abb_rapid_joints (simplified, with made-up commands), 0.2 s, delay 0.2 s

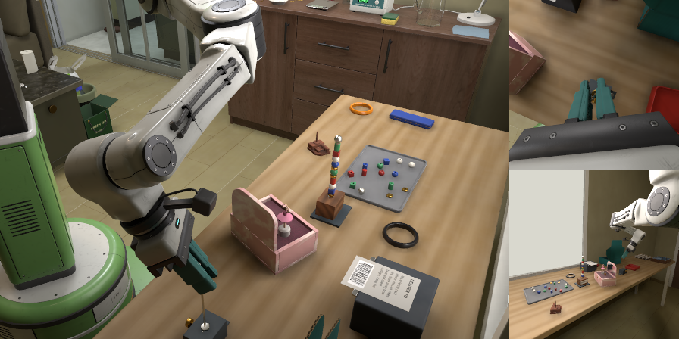R joints 82 90 101 57 -69 -93 66, 188 -617 915, 44 -21 -87, -44 -90 0, 13. Torso joints 393. Base. Camera 60 -1052 1413, 36 75 -56, 90 -43 0
MoveAbsJ [82.0,90.0,100.7,57.2,-69.1,-92.9,65.7], v10, fine, tool0;
g_MoveTo 13.0;
Set_torso [392.7];
Set_base [0.0,0.0,0.0];

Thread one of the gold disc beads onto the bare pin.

MoveAbsJ [84.0,84.3,103.5,52.8,-66.6,-87.4,64.8], v200, fine, tool0;
g_MoveTo 9.5;
